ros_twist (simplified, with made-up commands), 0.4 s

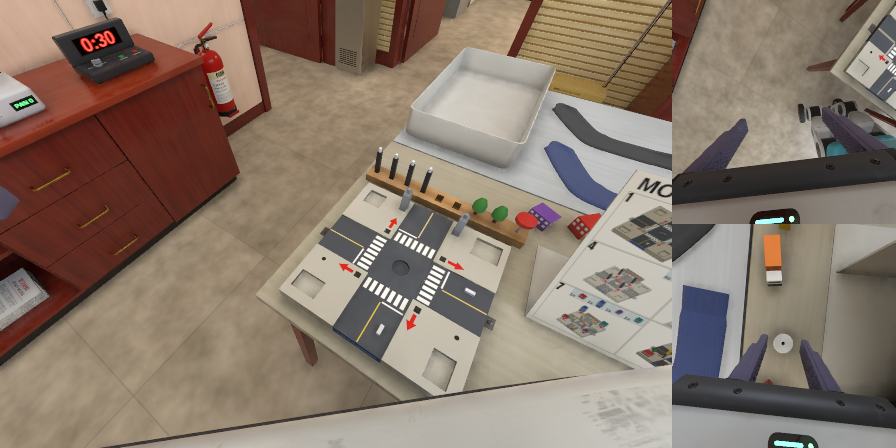R 368 -722 844, -14 -15 -98, -74 68 0, 56. L 340 334 1163, 0 0 -100, 0 -100 0, 128. Base. Camera 144 -9 1344, 60 -8 -80, -13 -99 0

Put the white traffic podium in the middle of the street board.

right_twist: {linear: {x: -0.001, y: -0.005, z: -0.046}, angular: {x: -0.02, y: 0.01, z: 0.02}}
right_gripper: {position: 0.016}
left_twist: {linear: {x: 0.000, y: 0.000, z: 0.000}, angular: {x: 0.00, y: 0.00, z: 0.00}}
left_gripper: {position: 0.128}
cmd_vel: {linear: {x: 0.000, y: 0.000}, angular: {z: 0.000}}
